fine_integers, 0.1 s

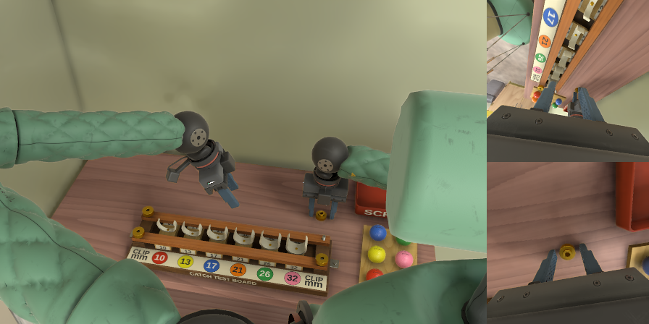R 739 -34 17, 0 0 -100, -26 -97 0, 44. L 656 205 193, 0 -42 -91, 100 -2 1, 46. Base. Camera -148 223 1022, 74 -4 -67, -6 -100 -1
73946,-3356,1681,-31129,4078,-32,4427,65623,20544,19321,20034,19543,-4341,4572,0,0,0

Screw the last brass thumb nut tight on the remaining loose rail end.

73865,-3391,1432,-31127,4078,-47,4427,65617,20551,19319,20036,19545,-4336,4572,-5,-2,3
